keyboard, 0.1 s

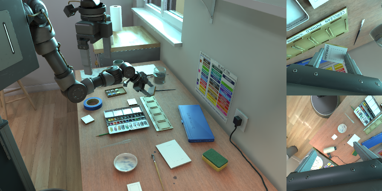R -130 259 599, 0 100 0, 30 0 95, 110. L 40 689 1157, 62 75 22, 21 -43 88, 61. Base. Camera 786, 0 53 85, 100 0 0

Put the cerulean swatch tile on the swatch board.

L> f2 w1 i1 e2 j3 x10
